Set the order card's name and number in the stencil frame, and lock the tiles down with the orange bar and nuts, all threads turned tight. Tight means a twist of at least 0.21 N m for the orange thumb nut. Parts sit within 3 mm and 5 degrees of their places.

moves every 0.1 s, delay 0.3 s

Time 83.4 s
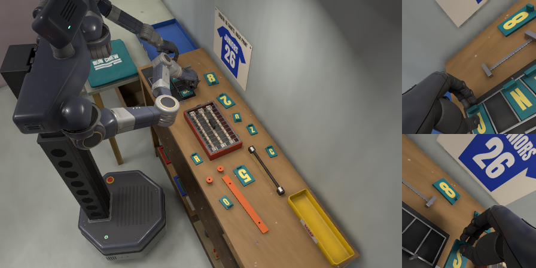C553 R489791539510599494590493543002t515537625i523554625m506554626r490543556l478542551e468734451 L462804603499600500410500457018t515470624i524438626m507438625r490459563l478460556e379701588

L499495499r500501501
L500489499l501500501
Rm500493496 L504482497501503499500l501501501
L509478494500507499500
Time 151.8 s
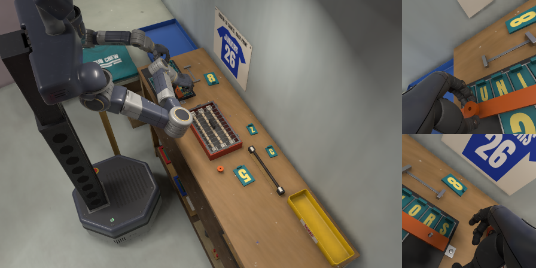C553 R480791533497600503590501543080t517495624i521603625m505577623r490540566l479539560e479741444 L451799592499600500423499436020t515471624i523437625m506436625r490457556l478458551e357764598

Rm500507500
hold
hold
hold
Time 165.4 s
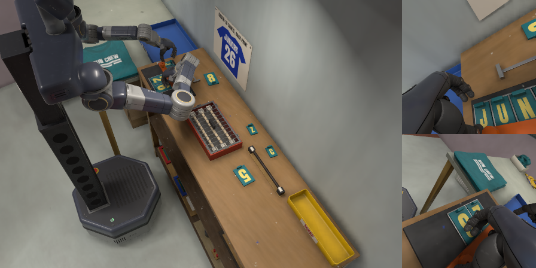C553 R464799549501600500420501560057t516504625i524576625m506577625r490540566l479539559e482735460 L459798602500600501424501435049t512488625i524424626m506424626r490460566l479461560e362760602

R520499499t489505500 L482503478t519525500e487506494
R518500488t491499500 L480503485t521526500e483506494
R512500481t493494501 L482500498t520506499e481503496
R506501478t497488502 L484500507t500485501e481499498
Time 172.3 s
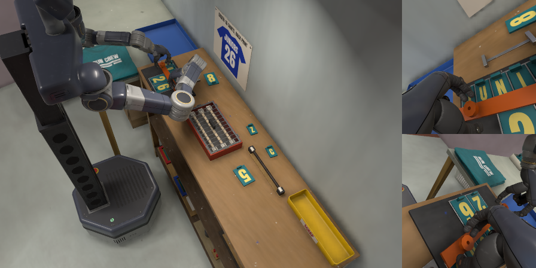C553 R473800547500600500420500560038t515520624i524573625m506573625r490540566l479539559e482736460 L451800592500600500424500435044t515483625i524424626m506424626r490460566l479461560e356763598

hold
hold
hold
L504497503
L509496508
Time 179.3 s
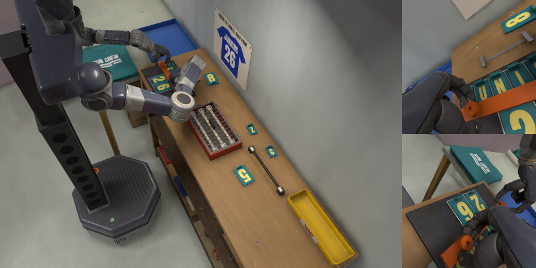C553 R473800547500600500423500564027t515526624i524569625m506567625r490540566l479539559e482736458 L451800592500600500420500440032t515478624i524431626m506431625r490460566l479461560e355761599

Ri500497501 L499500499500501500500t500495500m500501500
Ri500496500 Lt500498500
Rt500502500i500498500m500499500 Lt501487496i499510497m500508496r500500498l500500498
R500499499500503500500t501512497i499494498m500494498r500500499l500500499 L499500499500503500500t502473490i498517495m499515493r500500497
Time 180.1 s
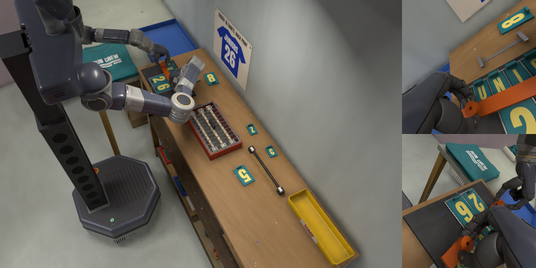C553 R473800547500600500427500568021t515528624i524563626m506565625r490540566l479539559e482736457 L451800592501600500417500445019t516470624i524436625m506438625r490460565l478461559e353760600

R500499499501535500500t510531488i497484494m499485494e500497487 L499499497500536500500t498466484i495521492m500516492r500500497l500500498
R499499499500535500500t513534485i496483493m499483492r500500497l500500498e493517490 L499499496499536500500l500500498
R500499499500536500500t517535484i496483493m499482491r500501497l500500498e485537492 L499500496499536500500t495466484r500499497l500500498
R501499499500538499500t520535484m498481491l500500498e482541499 L498499496500538500500i497523491m500515493l500499498
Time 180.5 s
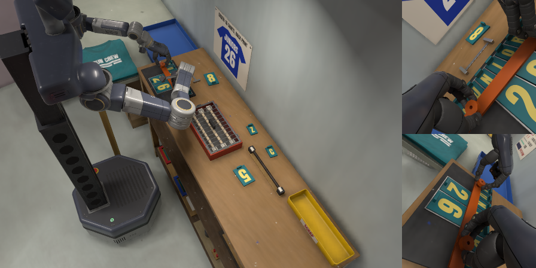C553 R473800547500600499472501596017t509530623i525562625m507564625r490540562l479539556e483733447 L451800593500600501400500495017t521469624i525436626m506440625r490460561l479460555e349746610

R502498498500541499500t523535484i497485494r500501498l500501498 L498499496500540500500t491467484m500513493r500499498l500499498
R502498498500544499500t524535484 L498499495500543501500
R502498498500546499500t525535483m499480490r499501499l500501499e485524526 L497499495500546501500t487468484i499525490r499499499l500499499
R500498498500546499500i495482492m500483491r499501499l500501499 L497498495499547501500
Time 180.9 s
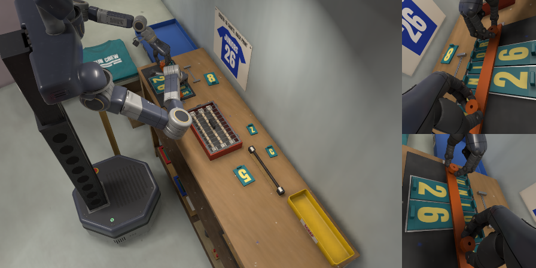C553 R472801547500600499524501597014t502532622i524559624m507565625r490541558l479540553e478745444 L451800593500600501411500546015t524468623i522434626m505441624r490459558l479460553e353736615

R500498498500546499500t516531486i495484494m500485493e487513540 L496498495500547501500t485469485r500499499
R499498498500535499500t517534485i494481493m500481492r500501499 L497498497500536500500t483468484i496523491r500499499
R496498501500516499500 L498498498500517500500i495518493m502515493
hold
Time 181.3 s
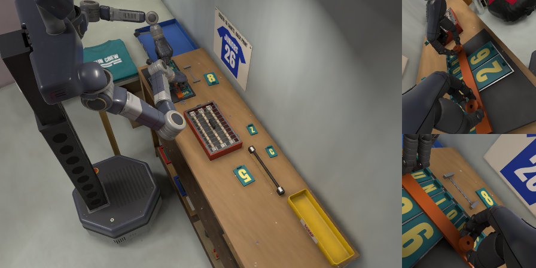C553 R473801547499600500578500562011t502535621i526560625m505562624r490542557l478541551e471756453 L452800592501600500457500590014t527467623i525435626m504442624r490458557l478458551e367737616

Rt517524488i496480491m499488494l500501500 L498498499
Rt517525488i496478491m498486494 L498498499500502501500
hold
R498499500500500500500t516525488i496477491r500501500 L497498499
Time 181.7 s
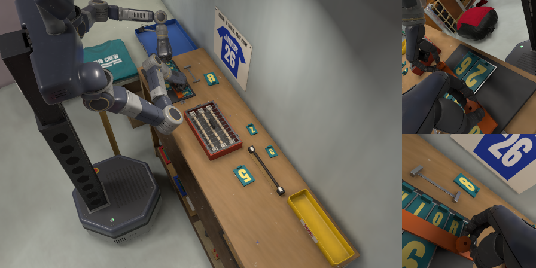C553 R474800546501600500594499534000t502545618i524561626m507555622r490542556l478541551e468758461 L452800592501600500486500599012t528466623i524438625m505441624r490458556l478458551e376736615

Rt516526488m502487493
Rt516527487i497478491
Ri497480491m500483491
R493500499 Li497518493m500513493r500499500
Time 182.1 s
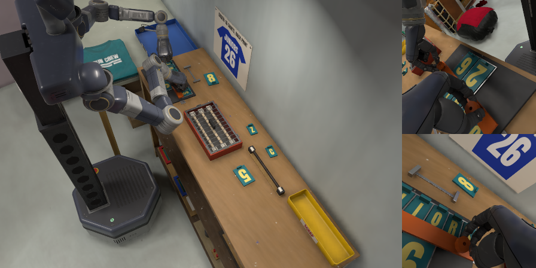C553 R475800546502600500595498532000t502545619i523559626m503553623r490543556l478542551e468758461 L452800592501600500486500599012t529466623i524438625m505441624r490458556l478458551e376736615

Ri497481492
Rt512519489m496480489 Lt484470485i497517493
Rt510513492i496485493m497484491r500499501l501499501 Lt492485495i498508497m501507497
Rt508494501i496497497m498496497r500498503l500499501 Lt500501500i499500500m501500500r500501500
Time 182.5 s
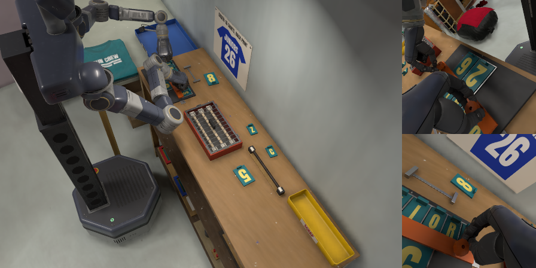C553 R476800546502600500595498531000t507553617i522554625m509558626r490543556l478542551e468758461 L452800592501600500486501599012t529466623i525438625m505441624r490457556l478458551e376736615

Rt505474506i498514501m499510500r500499505l501497505 Lt500502500i499498500m501498500
Rt504468506i501516501m500515501r500498508l501498505 Lt499503500i500498500m501497500
Rt505463507i499517500m500513501l500499504 Lt498504500i500497500m500496500
Rt507463507i499508500r500499505l500500502 Lt494509501i500493500m501490500r500501502l500501502
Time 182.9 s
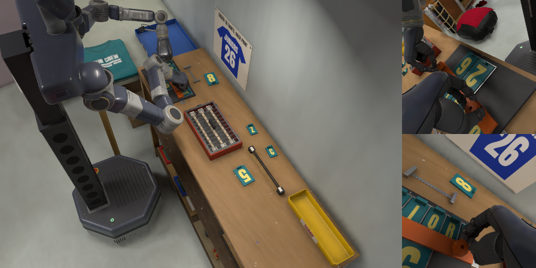C553 R476800546502600500595498531000t509552617i525554625m508558626r490542557l478541552e468758461 L452800592501600500487500599013t530466623i525437625m504441624r490457556l478458551e376736615

Rt510462507m499501500r500500502l500500502 Lt490510501i499494500m501490500r500503503l501502503
Rt513468504 Lt489506502i499497500r500501506l501502505
Rt504497501i500499500m499499499l500500502 Lt492502501m501498501r500501504l500501504
Rt498512500 Lt495500501r500500503
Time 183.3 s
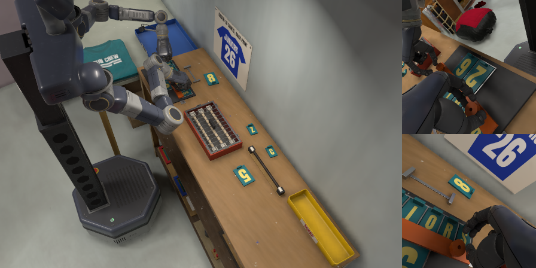C553 R476799545502600500595498532024t508533620i524572625m507573626r490540565l478539557e469758461 L451800592500600500488500599024t528472623i525432625m505435625r490458557l478459552e376736615

Rt496516500m500499499l501500501 Lr500500502l500500502
Rt497511500 Lt498500500r500500502
Lr500500502l501500502
Lr500500502
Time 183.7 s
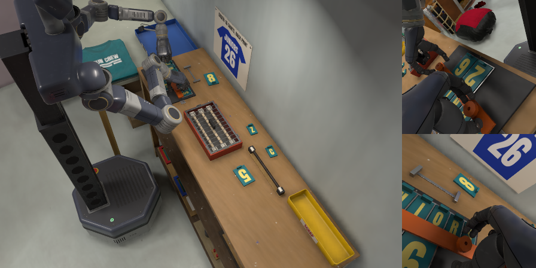C553 R474800546501600500594499533045t518511625i524571626m506572626r490540566l478539559e468758461 L451800592500600500488500599035t517478625i524429625m506428625r490460562l478461557e376736615

Lr500500502
Ll500500501
hold
hold
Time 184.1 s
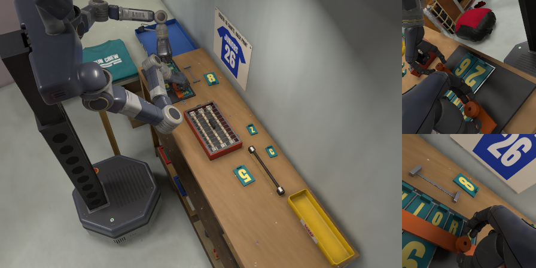C553 R474800546501600500594499533034t515522624i524571626m506571625r490540566l479539559e468758461 L451800592500600500488500599034t515478625i524429625m506429625r490460565l479461559e377736615

hold
hold
R500499498500499500500 L500499498
R500499498500498501500
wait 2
R497494500t500496500i500504500m500504500 L499493499t500504500i500496500m500496500
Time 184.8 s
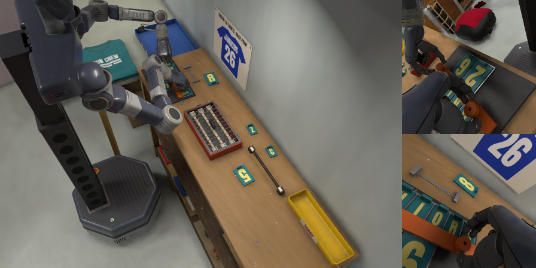C553 R474800546501600500594499534034t515522625i524571626m506571625r490540566l479539559e468758461 L451800592500600500488500599034t515478625i524429625m506429625r490460566l479461560e377736615

R494487501 L498487499500499500500t500503500
R493480494500498500500t500488500i500512500m500512500 L494483501500493500500t500511500i500488500m500489500
R494475484500494500500t500485500i500515500m500515500 L489481503500485500500t500515500i500485500m500485500
R493469471500488500500e509493471 L485480506501476500500e463494504
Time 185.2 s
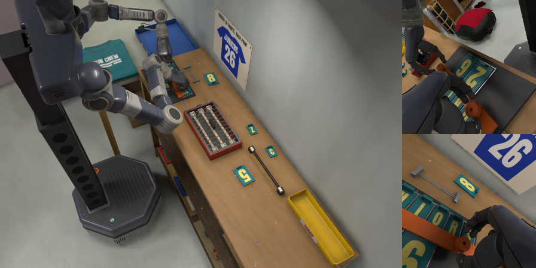C553 R473799546500600500594500535038t515520625i524573626m506573625r490540566l479539559e469758461 L451798592500600500487500599038t515480625i524427625m506427626r490460566l479461560e377735615

R490464460500483500500e509490459 L483481507501470500500e456493502
R488462455500482500500e506489454 L482482507500468500500e454494499
R488464457500482501500e503489456 L481483506500467500500e455494495
R491472466500486501500e501490465 L481483508500467500500e456492493
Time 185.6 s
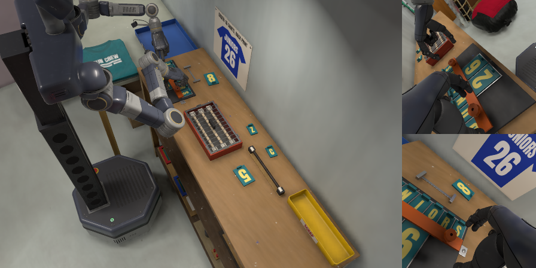C553 R470787538501600500588500547067t515506625i524588626m506588625r490540566l479539559e471756455 L446790594500600501461499592067t515494625i524412626m506412626r490460566l479461560e366733617

R494480477500490500500 L482483508500467500500e459490491
R496489488 L482484508500467500500e462486490
L481483508500467500500e465482489
L481483508500467500500e468482488
